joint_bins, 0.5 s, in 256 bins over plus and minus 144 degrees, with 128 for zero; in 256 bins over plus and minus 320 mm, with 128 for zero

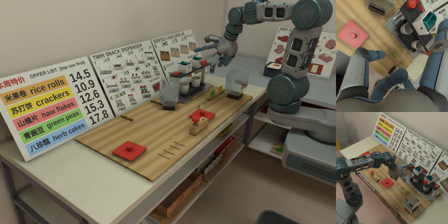R joints -16 31 -12 118 2 52 71, 570 -58 213, 36 -12 -92, 1 -99 14, 55, tips 0 -37 157, 126 0 136, 0 37 158, 23 0 99. Torso joints 582. Base. Camera 11 1082 607, 53 -72 -45, -80 -60 2

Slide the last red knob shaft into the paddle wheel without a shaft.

121 112 147 110 157 154 116 87 128 128 128 128 128 128 128 128 128 128 128 128 128 128 128 128
